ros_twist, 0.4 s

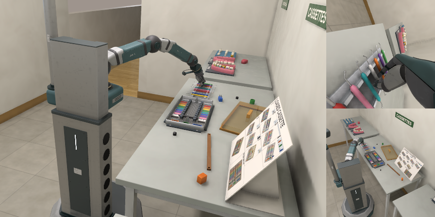R 734 -413 27, -3 -47 -88, 100 7 -7, 4, tips 15 33 125, 15 61 125, 7 43 74. Base. Camera -1098 -753 656, 86 30 -41, 35 -93 7

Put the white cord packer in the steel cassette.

twist: {linear: {x: 0.001, y: -0.001, z: -0.002}, angular: {x: 0.00, y: 0.00, z: 0.00}}
gripper: {position: 0.000}
thumb: {thumb_x: 0.000, thumb_y: 0.015, thumb_z: 0.000}
index: {index_x: -0.001, index_y: -0.014, index_z: 0.000}
middle: {middle_x: 0.000, middle_y: 0.000, middle_z: 0.000}
cmd_vel: {linear: {x: 0.000, y: 0.000}, angular: {z: 0.000}}
